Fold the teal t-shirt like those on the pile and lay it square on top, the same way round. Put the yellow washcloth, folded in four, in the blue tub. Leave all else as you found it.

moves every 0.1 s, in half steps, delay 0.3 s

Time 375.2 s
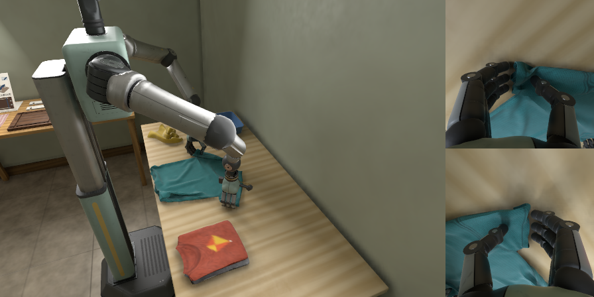C535 R509720460502600505467505406039t500470645i523528646m500528646r477528646e495594405 L461719557506600497592494461035t500528645i523474646m500474646r477474646e424597604

Rt500503499i500498500m500498500r500498500 Lt500499500
R497504500t500504499m500499500r500499500 L500504500t500496499i500502500m500502500r500502500
Rt500508498i500496500m500496500r500497500 Lt500491497i500504499m500504499r500504499
R499502501t500512497i500494499m500494499r500494499 L500502500t500487496i500506499m500507499r500507499
Rt500512497i500493499m500493499r500493499 Lt500489497i500506499
Ri500494499m500494499 L497502500
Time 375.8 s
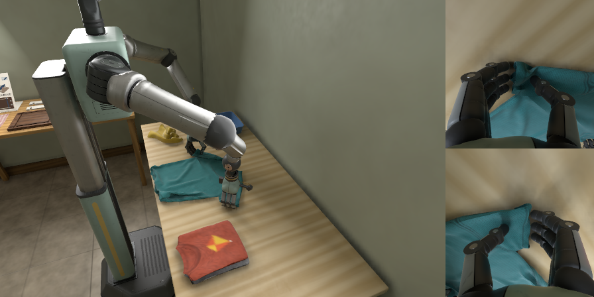C535 R509720460502600504467505406035t500474644i523527646m500527646r477527646e495594405 L461719557505600497592494461032t500525644i523476646m500475646r477475646e424597604

R499502499t500503500m500497500r500497500 Lt500498501
R499502499t500499501i500498500 L497502500t500501502i500501501
Rt500497502 Lt500503502i500500501m500500501r500500501
Ri500500501m500500501r500500501
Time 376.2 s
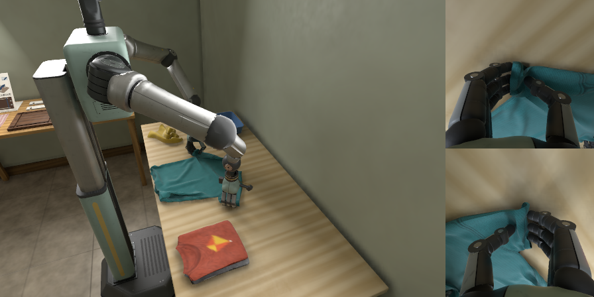C535 R509720460502600505467505406018t500484642i523520645m500520645r477521645e495594405 L461720557506600497592494461017t500515642i523481645m500481645r477481645e424597604

R500504500t500497501 L500504500t500503501
Ri500501501m500501501
Rt500498501r500501501
Rt500497501i500502501m500502501r500502501 Lt500504502i500498501m500498501r500498501
R500504500m500501501r500501501 Lm500499501r500499501
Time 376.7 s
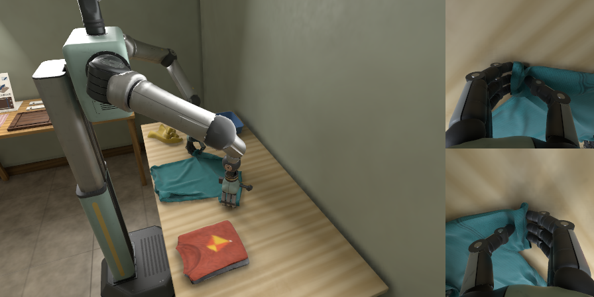C535 R509720460502600505467505406020t500481643i523519646m500520646r477520645e495594405 L461719557506600497592494461018t500517643i523481646m500481646r477481646e424597604

Rt500497501 L499502499
R499504499t500500501i500499501m500499501r500499501 Lt500501501i500501501m500501501r500501501
R499502499t500503499i500499500m500499500 L497504500t500497499i500502500m500501500r500501500
Rt500509497i500496499m500497499r500497499 Lt500492498i500504499m500504499r500504499
Rt500513495i500494498m500494498r500494498 Lt500489496i500506498m500505498r500505498
Rt500511497 L500502500t500490497m500505499r500505499
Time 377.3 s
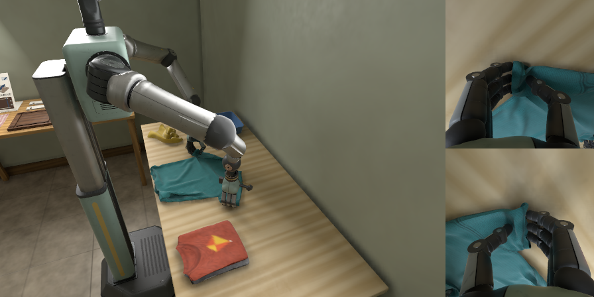C535 R509720460502600505467505406022t500479645i523519646m500519646r477520646e495594405 L461719557506600497592493461020t500519644i523481646m500481646r477481646e424597604

R499502501i500496499 Lt500492497i500504499m500504499r500504499
R497502500t500504499i500497500m500497500r500497500 L497502500i500503500m500504500r500503500
Ri500497500m500497500 Lt500497499
R499502499t500501500 L497502500t500499500i500501500m500502500
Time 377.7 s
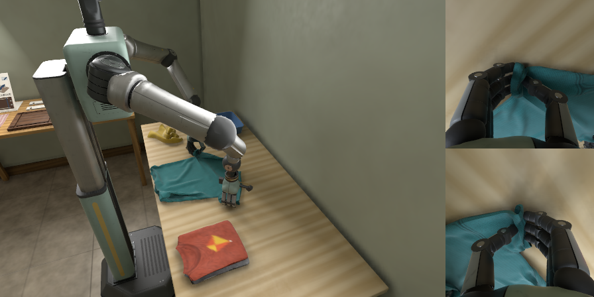C535 R509720460502600505467505406006t500490641i523514645m500514644r477515644e495595405 L461720557506600497592493461006t500510641i523487645m500486645r477486645e424597604

Rt500499501i500500501m500499501r500500501 L497504500t500501502i500499501r500499501
R500504500t500497502i500501501m500501501r500501501 Lt500502502m500500501
Rt500496502i500502501r500502501 Lt500503502i500498501m500499501r500498501
Rt500500501i500500501m500499501r500500501 Lt500499500i500501500m500501500r500500501
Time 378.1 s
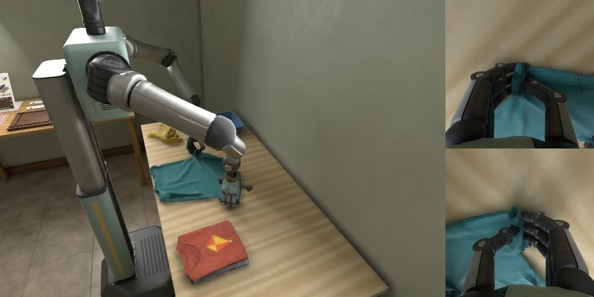C535 R509720460502600505467505406005t500490642i523512645m500513645r477513645e495595405 L461720557506600497592493461005t500510642i523488645m500487645r477487645e424597604

Rt500503499i500499500m500498500r500499500 Lm500502500r500501500
R500504500t500506498i500497500m500497500r500497500 Lt500495498i500503499m500504499r500503499
Rt500507497i500497499m500496499 Lt500493498i500504499m500505499r500504499
R499502501t500506498i500497499r500497500
Ri500497499m500496499
Rr500498500 L497502500t500494498i500502500m500506499r500502500
R499504499t500505499 Lt500493498
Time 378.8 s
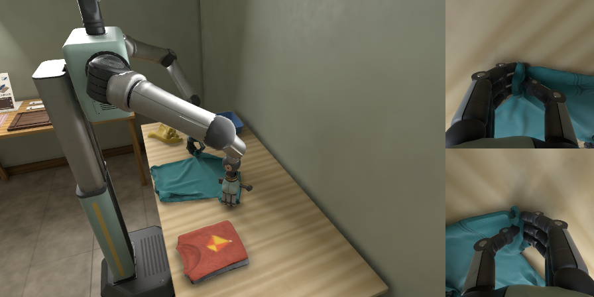C535 R509720460502600505467505406001t500493641i523509645m500512645r477510645e495595405 L461720557506600497592493461004t500508642i523491645m500487645r477490645e424597604

Rm500495500r500498500 L497504500
Rt500505498i500498500 Lt500493497i500502499m500507498r500502499
Rt500505498
R500504500t500506498m500494499r500498500 Lt500493497m500508498
Ri500498500 Lr500501500
Li500501500
Rt500507497i500497499m500493498r500498499
L499500499501498501500
R499504499 L500490497503496503500
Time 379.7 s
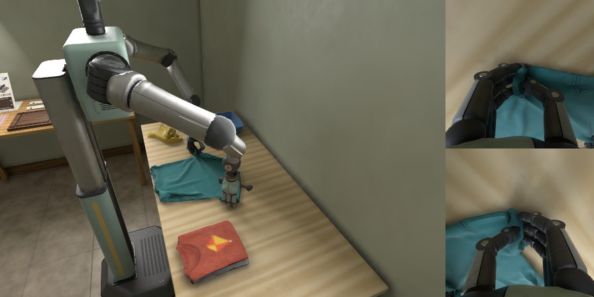C535 R509720460502600505467505406001t500493642i523507645m500512646r477507645e495595405 L461719557506600497592493461003t500508643i523494644m500487646r477493644e424597604

L505476493503492506500t500492497i500501500r500501500
L509464486502488509500
L509458481504482507500i500501500
L512458478501476504500i500501500m500509497r500501500
L514460474500472503500t500493497
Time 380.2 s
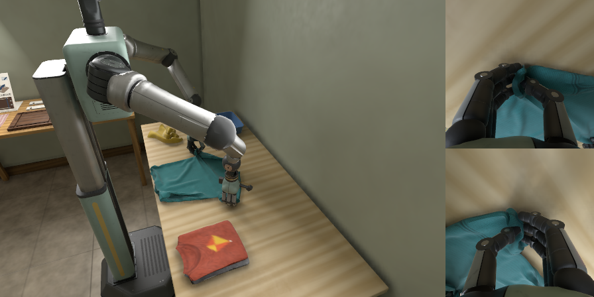C535 R509720460502600505467505406001t500494642i523506645m500512646r477506644e495595404 L461716556503600499594497465002t500507643i523494644m500486647r477494644e426596603

L517460471500470500500i500501500m500510497r500501500
L517464468500470500500
L518468467500470500500t500493497i500501500r500501500
L520476465500470500500
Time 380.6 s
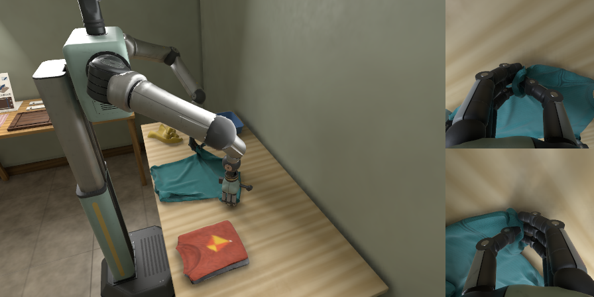C535 R509720460502600505467505406001t500494642i523506645m500512645r477506644e495595404 L464707551500600500599500483002t500506643i523495644m500486647r477494644e430594601

L520484465500470500500t500493497i500501500r500501500
L518492467500468500500t500493497
L518496467500468500500i500501500r500501500
L518498467500468500500t500493497m500511497
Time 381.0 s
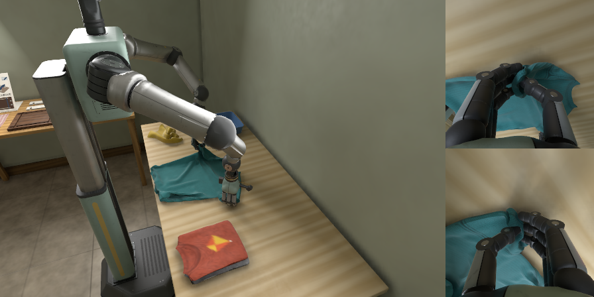C535 R509720460502600505467506406001t500494642i523506645m500512645r477506644e495595404 L469701544500600500600500506002t500505643i523496644m500486648r477495644e434594597

L517496465500468500500m500512496
L517496465500466500500t500493497i500501500r500501500
L520498465500466500500e522506468
L518500467500468500500t500492497
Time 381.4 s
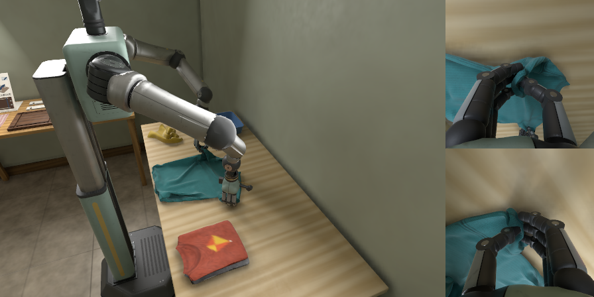C535 R509720460502600505467506406001t500494642i523506645m500512645r477506644e495595404 L473701537500600501595500530001t500505643i523496644m500486648r477496645e438597591

L520498465499468499500
L520502465499468499500i500501499r500501499
L518510467500468500500t500492496i500502499m500513495r500502499
L517520465500468500500
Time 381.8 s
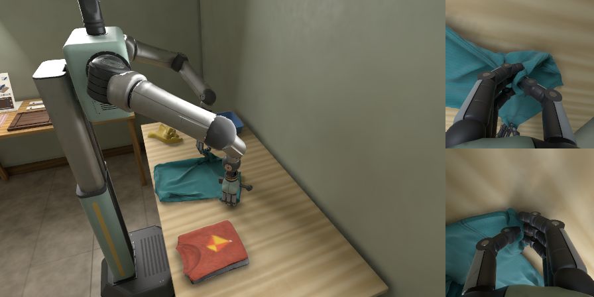C535 R509720460502600505467506406001t500494642i523506645m500512645r477506644e495595404 L477700529500600501585500553001t500504643i523497645m500486648r477496645e442599584

L518526464500470500500i500501500r500501500
L518530467500470500500
L518532470499472499500
L514532474500476497500
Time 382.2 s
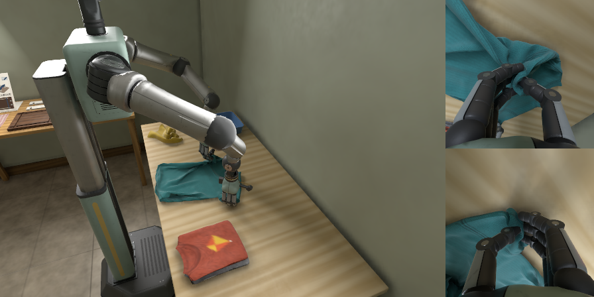C535 R509720460502600505467506406001t500494642i523506645m500512645r477506644e495595404 L482704521499600500570500571001t500504643i523498644m500485648r477497644e445603576

L512530478500482497500
L509524483500488500500
L506520489500490500500
L502512493
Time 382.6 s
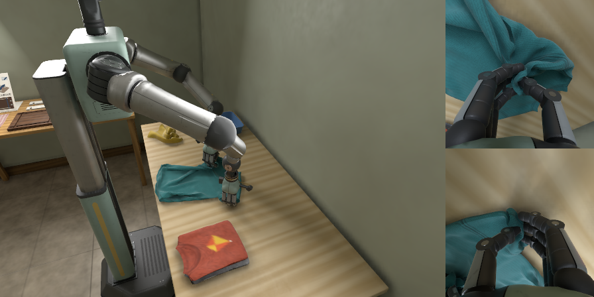C535 R509720460502600505467506406001t500494642i523506645m500512645r477506644e495595404 L485711515500600500555500584001t500504643i523498644m500485648r477497644e446608567

Rm500493499
L499500501
hold
hold
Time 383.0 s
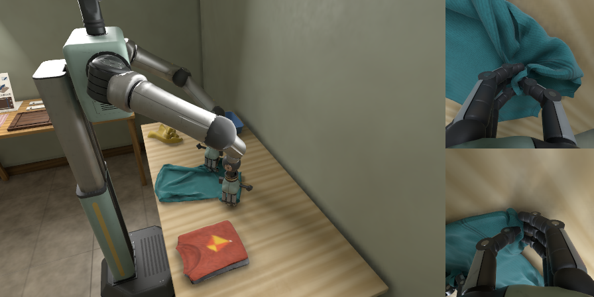C535 R509720460502600505467506406001t500494642i523506645m500512645r477506644e495595404 L487714513500600500550500587001t500504643i523498644m500485648r477498644e446610564

hold
L497496494
L496494487499498499500t500496498i500498501m500511496r500499501
Rm500493498 L495490486t500505501i500493502m500506498r500493502
L495486488t500507502
L495482491t500510502i500491502m500502498r500491502
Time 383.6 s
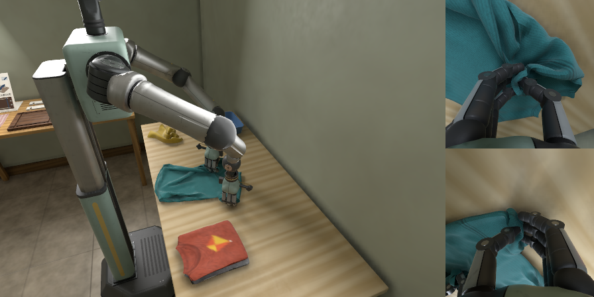C535 R509720460502600505467506406000t500493643i523506645m500512646r477506644e495594404 L487714512500600500550500587001t500504643i523498644m500485648r477497644e446610564

L495482494t500513501i500490501m500497498r500491501
L494482497t500516501i500489501m500491499r500489501
L496482498t500503500i500499500m500499500r500499500
L497482500t500501500i500498500m500499501r500499500
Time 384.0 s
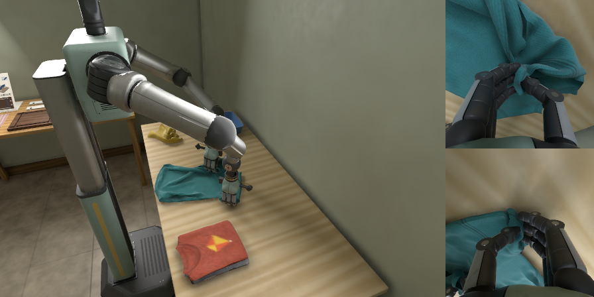C535 R509720460502600505467506406000t500493643i523506645m500512646r477506644e495595404 L486711509500600500549500587006t500512645i523490646m500488647r477489646e447609564

L497482500t500501500i500496500m500497501r500497500
L494482500t500506500i500492500m500493500r500492500
L494482500t500501500i500498500m500498500r500498500
L497480500t500502500i500497500m500497500r500497500
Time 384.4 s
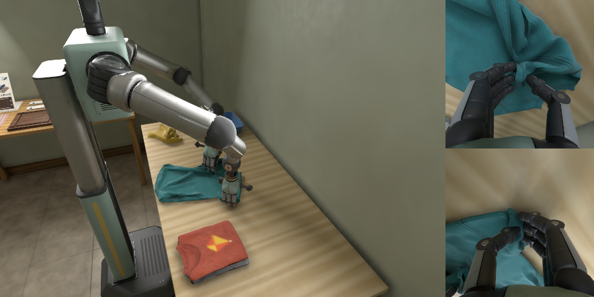C535 R509720460502600505467506406000t500493643i523506645m500512646r477506644e495595404 L485708509500600500549500587017t500519645i523484647m500484647r477484647e447608565

L497480503t500504500i500495500m500495500r500495500
L497480503t500506500i500494500m500494500r500494500e508482506
L497480503e510478505
L497488503e506486503
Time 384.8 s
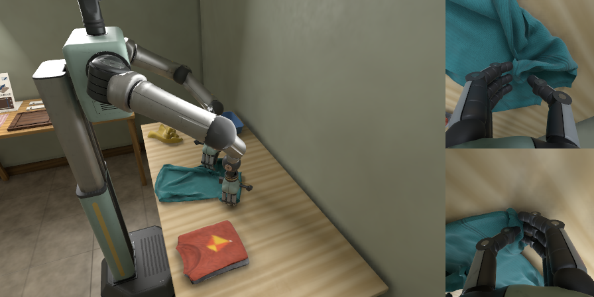C535 R509720460502600505467506406000t500493643i523506645m500512646r477506644e495595404 L485704509500600500549500587025t500522645i523479647m500479647r477479647e448606566

hold
hold
hold
R499496501497498500500 L494492505499508501500r500499500
